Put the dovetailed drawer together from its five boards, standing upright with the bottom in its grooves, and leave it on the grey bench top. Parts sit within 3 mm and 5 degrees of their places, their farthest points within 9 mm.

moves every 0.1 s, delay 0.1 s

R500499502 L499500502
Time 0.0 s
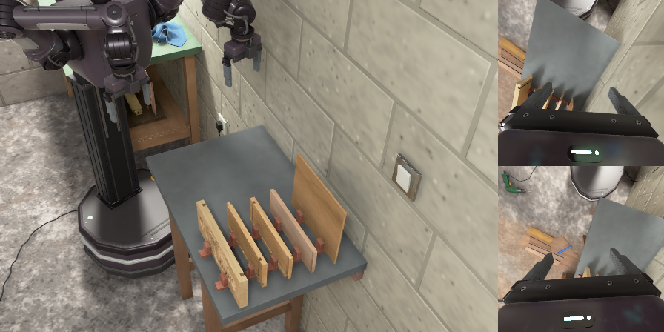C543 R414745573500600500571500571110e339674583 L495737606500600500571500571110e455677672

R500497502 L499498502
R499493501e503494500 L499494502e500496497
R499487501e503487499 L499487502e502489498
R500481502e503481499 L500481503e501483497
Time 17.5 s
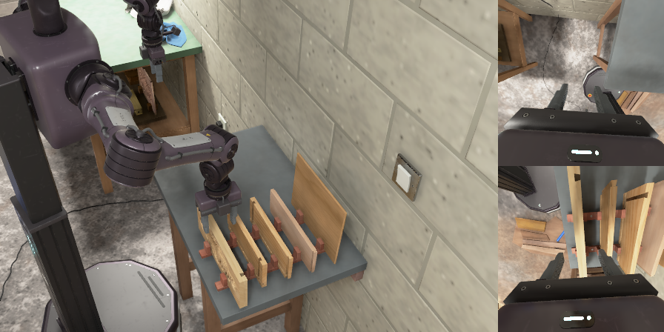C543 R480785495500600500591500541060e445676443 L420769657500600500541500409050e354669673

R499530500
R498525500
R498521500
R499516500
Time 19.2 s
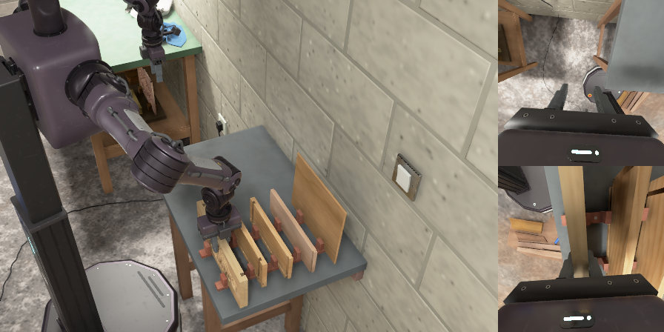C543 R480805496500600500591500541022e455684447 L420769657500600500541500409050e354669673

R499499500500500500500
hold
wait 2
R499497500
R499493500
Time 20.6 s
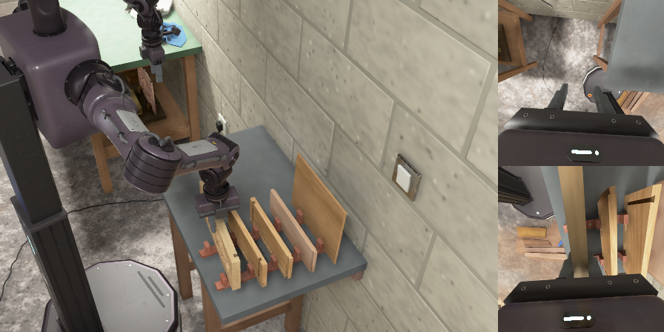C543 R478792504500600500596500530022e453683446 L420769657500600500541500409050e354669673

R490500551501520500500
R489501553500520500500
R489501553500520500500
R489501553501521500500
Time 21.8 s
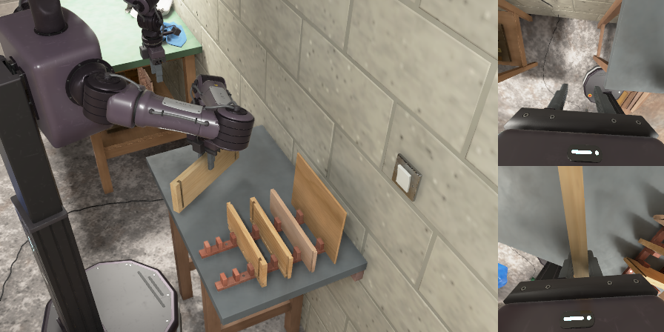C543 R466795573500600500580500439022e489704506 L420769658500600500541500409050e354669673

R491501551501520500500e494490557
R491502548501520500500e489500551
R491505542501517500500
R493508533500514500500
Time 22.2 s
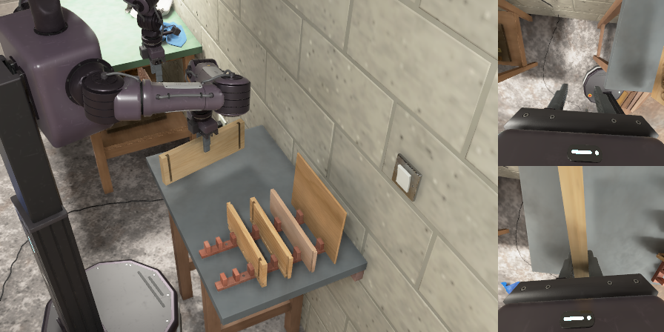C543 R463796596500600500556500417022e487700531 L420769658500600500541500409050e354669673

R495509523500510500500
R497509514501506500500
R499507506
R500505500
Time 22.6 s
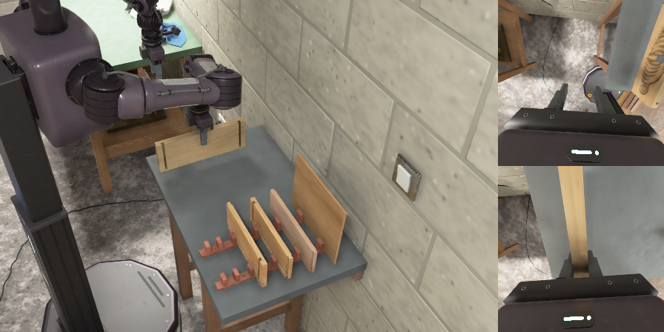C543 R461801608500600500542500409022e482704542 L420769658500600500541500409050e354669673

R499502498
R499499498500501500500
hold
hold
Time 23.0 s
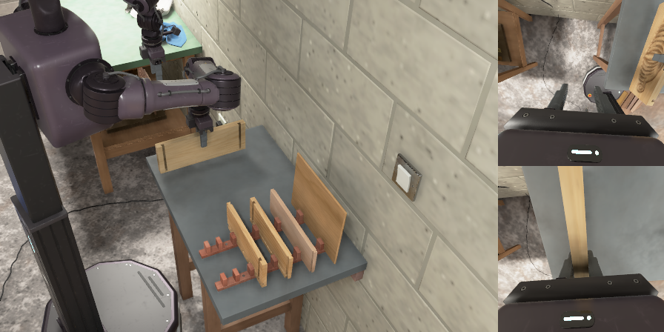C543 R460803608500600501541500409022e481705543 L420769658500600500541500409050e354669673

hold
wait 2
R501497498
hold
R500498498
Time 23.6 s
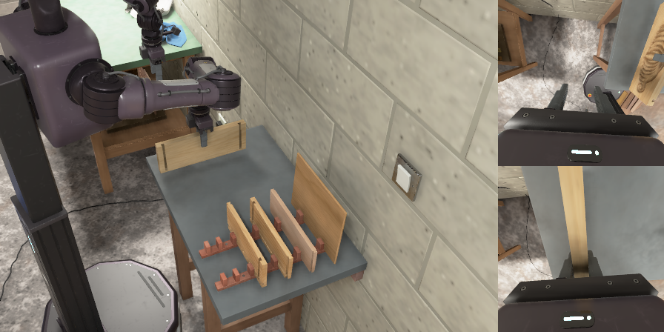C543 R461803608500600501541500409022e482705543 L420769658500600500541500409050e354669673

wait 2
R500500498
R500502498
R500506499
R499508499
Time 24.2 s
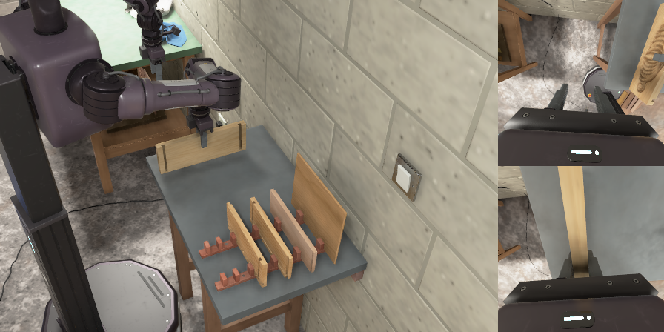C543 R461804607500600500541500409022e482706542 L420769658500600500541500409050e354669673

R499508499
R500507499499500500500
R500504498
R499501498
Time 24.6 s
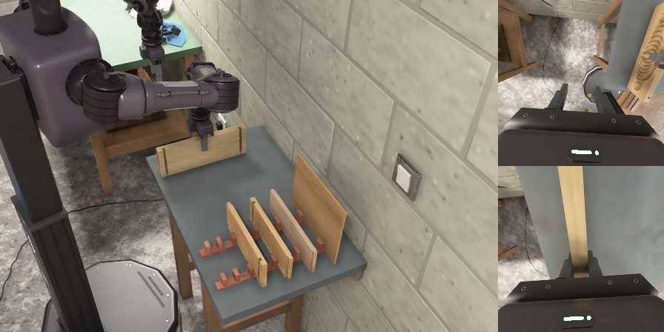C543 R461808608500600500541500409022e480708544 L420769658500600500541500409050e354669673

hold
hold
R500501498500500500528
hold
hold
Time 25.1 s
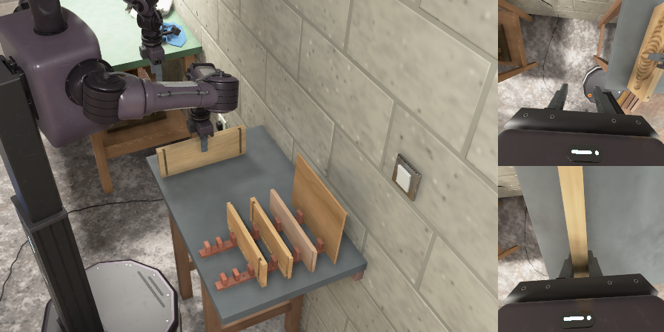C543 R461809608500600500541500409022e480708544 L420769658500600500541500409050e354669673

hold
hold
hold
R499499499
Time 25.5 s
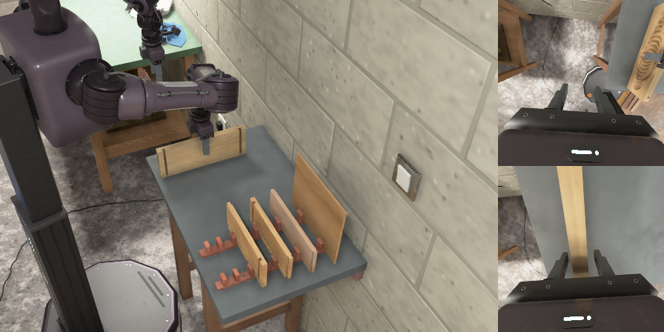C543 R461809608500600500541499409050e480708544 L420770658500600500541500409050e354669673

hold
hold
hold
R500495498500500500490
R500489498
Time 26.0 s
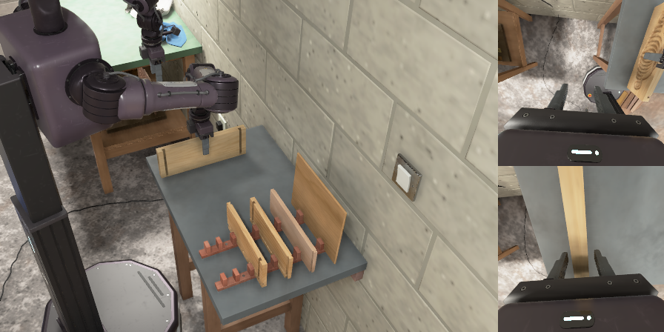C543 R461809608500600500541499409050e480708544 L420769658500600500541500409050e354669673

R500481499
R500474498
R501468495500502500500e506480496
R504465490500503500500e508470494
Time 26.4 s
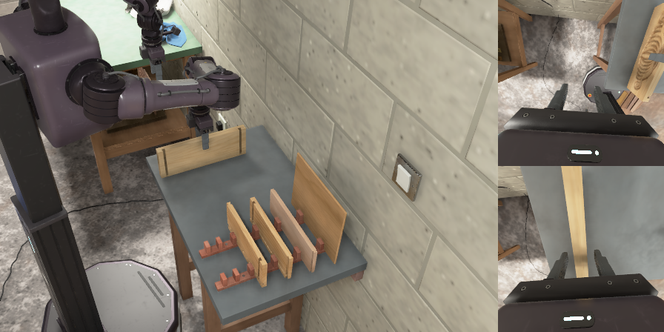C543 R461802608500600500541500409050e482705543 L420769658500600500541500409050e354669673

R509470481500506500500e510467486
R513478472500510500500e511475478
R519487463500514500500
R523495456500516500500
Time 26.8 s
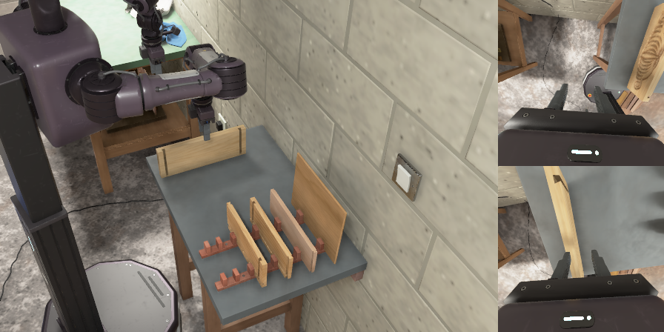C543 R465789600501600500532500405040e486692536 L420769658500600500541500409050e354669673

R525498452500517500500
R525500451500518500500
R525500451500519500500
R525500451500519500500e498497451
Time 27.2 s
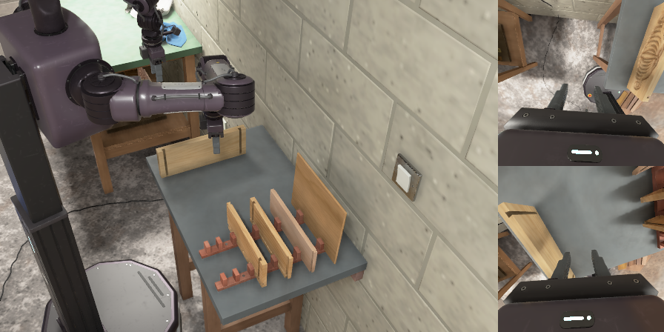C543 R475787580501600500506500400040e490691514 L420769658500600500541500409050e354669673

R525500451500518500500
R525500452500518500500
R525500452500518500500
R525500452500518500500
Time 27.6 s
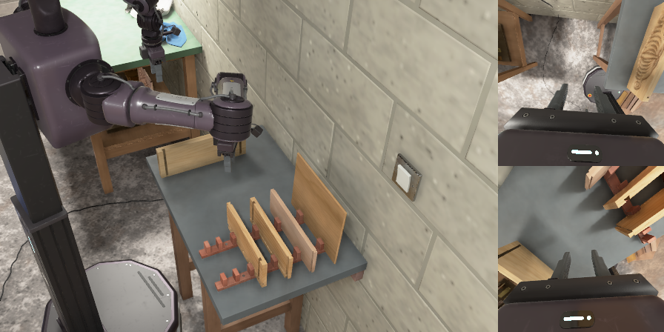C543 R487788559501600500478500403040e488690491 L420769658500600500541500409050e354669673

R525500451500518500500
R525500451499518500500
R525500452499518500500
R525500453500519500500
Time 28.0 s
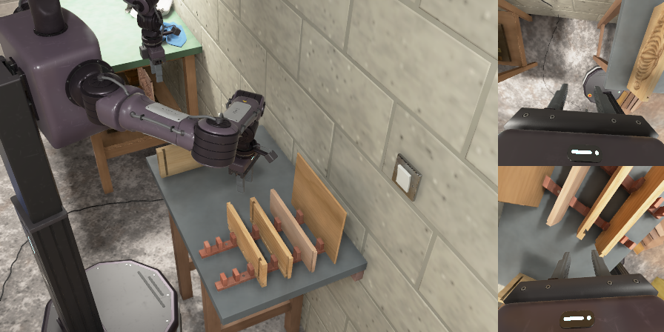C543 R498788538500600500452500413040e479691472 L420769657500600500541500409050e354669673

R525500453500519500500
R524500452500518500500
R524499452500518499500
R525500453500518499500
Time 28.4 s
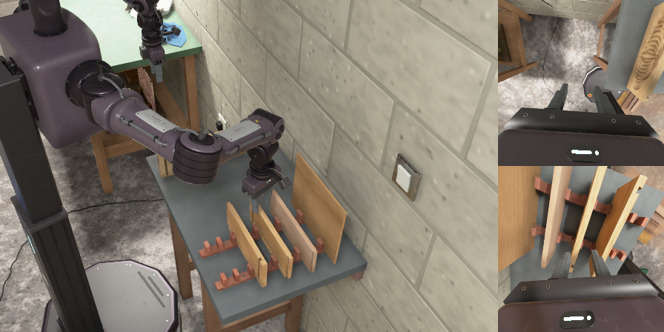C543 R510788516500600500429500430040e471691460 L420769657500600500541500409050e354669673

R523502456500517500500
R520506460500515500500
R516512469499512500500
R512519478499509499500
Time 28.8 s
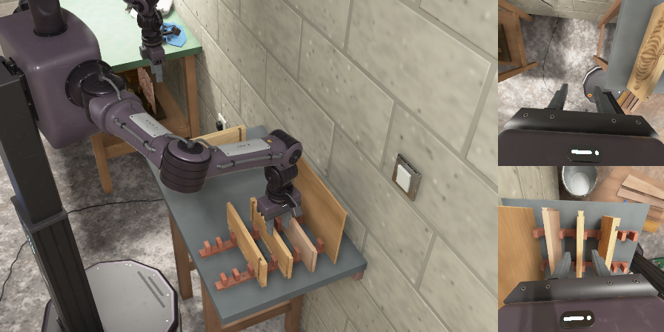C543 R520790497500600501413500451040e466692455 L420769657500600500541500409050e354669673

R506527487500505499500
R502532493500503500500
R500534498e514504515
R499534500500500499500e514505516
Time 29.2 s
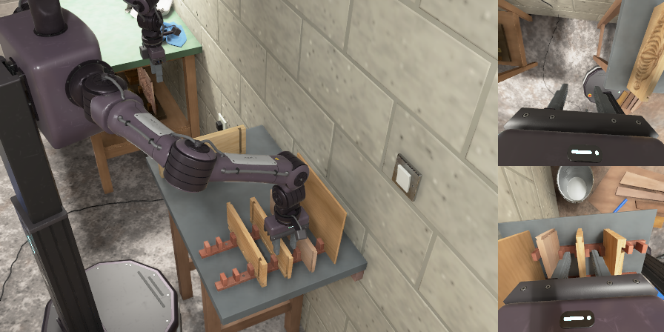C543 R524802490500600500409500459040e469693458 L420769657500600500541500409050e354669673

R499530501
R498527500
R499519500
R499513500
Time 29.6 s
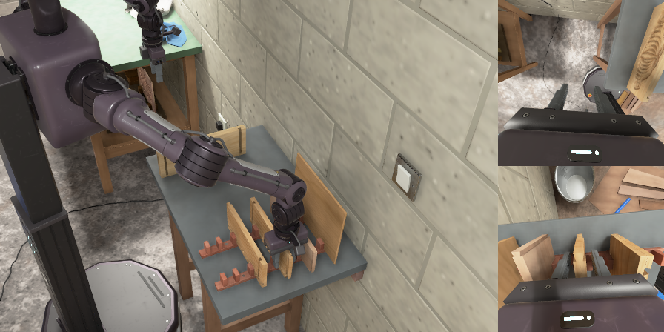C543 R525816490500600500409500459040e474696464 L420769657500600500541500409050e354669673

R498507501
R498502500
R498502500
hold
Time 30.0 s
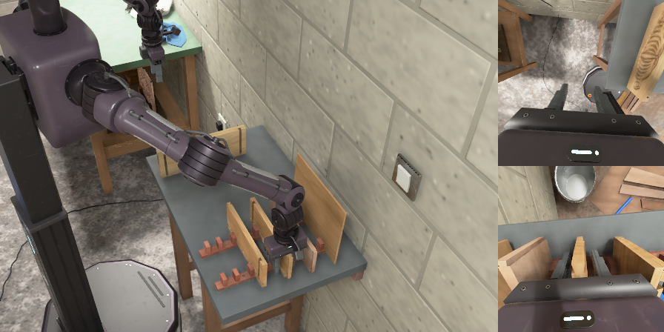C543 R525819490501600500409501459040e475698466 L420769657500600500541500409050e354668673

hold
R498502500500500500460
R498502500
hold
hold
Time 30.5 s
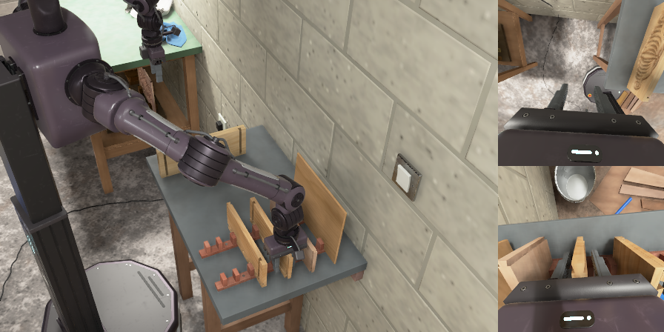C543 R525819490501600500409501459033e475698466 L420769657500600500541500409050e355669673

hold
hold
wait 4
R499498500
R499493500
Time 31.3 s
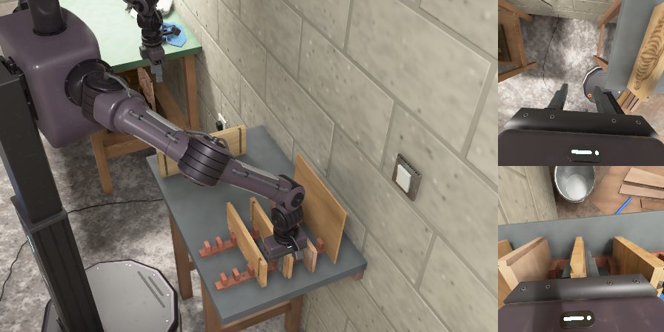C543 R525819490500600500409501459014e475698466 L420769657500600500541500409050e355669673

R499482501
R498470502
R497460504
R496454506
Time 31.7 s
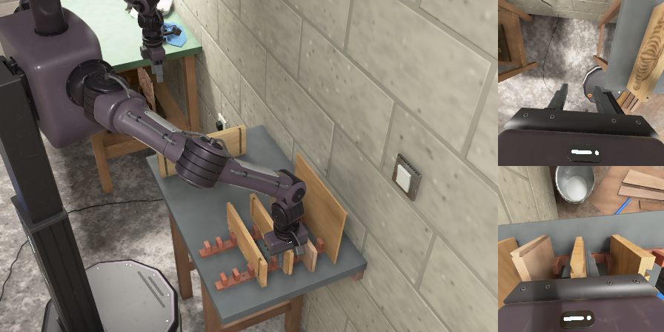C543 R525813490501600500409500459014e472695463 L420769657500600500541500409050e354669673

R492454511501497500500
R488458516501493500500 L499500500
R482466522500487501500
R476475528500480501500
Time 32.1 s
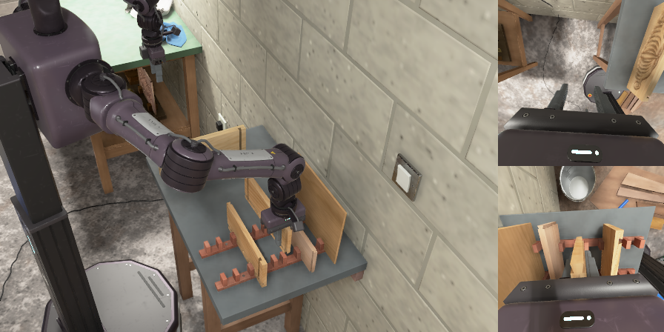C543 R522794494502600500411502454014e466692456 L420769657500600500541500409050e354669673

R469485533500472500500
R464492536500466500500
R461497538500463501500
R460498539500462501500
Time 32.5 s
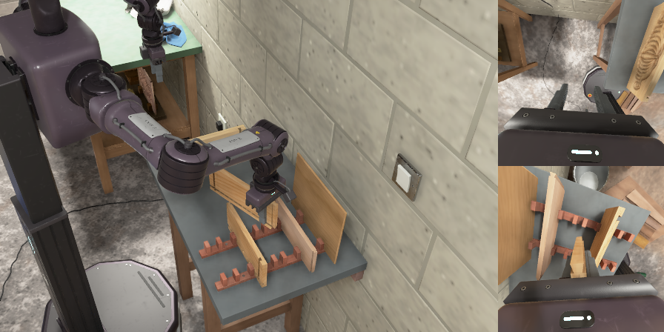C543 R509787508502600499437501422014e465691455 L420769657500600500541500409050e354669673

R460499539500462501500
R460499539501461501500e518499517
R460498539500461501500e521499523
R460498539500462501500e524499529
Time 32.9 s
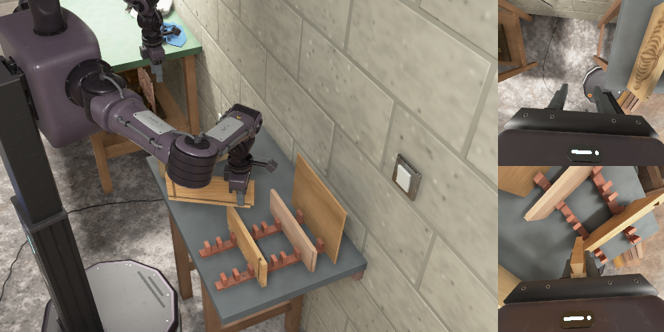C543 R492787525501600500492500400014e470691460 L420769657500600500541500409050e355668673

R459499538500462501500e524500536
R460498538500461501500e525500539
R460499538500461501500e524501547
R460499538499461501500
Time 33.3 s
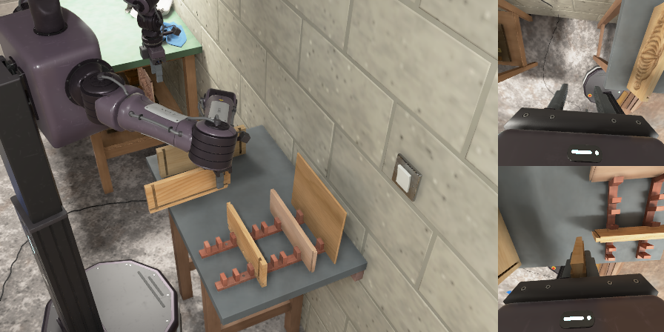C543 R475787542502600500550499413014e481691474 L420769657500600500541500409050e355669673

R460498538499462501500
R460498539500462501500e515499562
R460498539500461501500e511490569
R461498537499461500500e504491571
